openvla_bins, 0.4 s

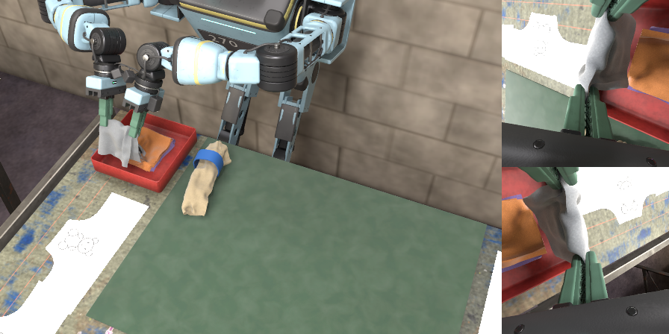R -382 -120 1627, -9 95 29, -40 23 -89, 3. L -300 -91 1599, -31 88 37, 40 -23 89, 4. Base. Camera 2158, -3 -66 -75

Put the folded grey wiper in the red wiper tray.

126 143 138 112 123 135 0 126 142 139 114 123 133 0 128 128 128
